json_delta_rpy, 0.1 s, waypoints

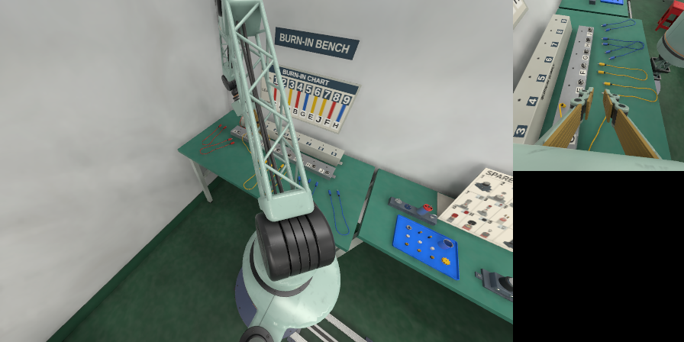R 470 -555 972, -58 2 -81, 4 100 0, 26. Base. Camera 23 148 1648, 36 -52 -78, -82 -57 0

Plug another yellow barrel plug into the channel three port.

{"arm": {"position": {"x": 4.6, "y": 21.7, "z": -15.7}, "rotation": {"roll": 0.6, "pitch": 12.5, "yaw": -7.1}}, "base": {"forward": 0.2, "left": 0.0, "turn_left": 0.0}}
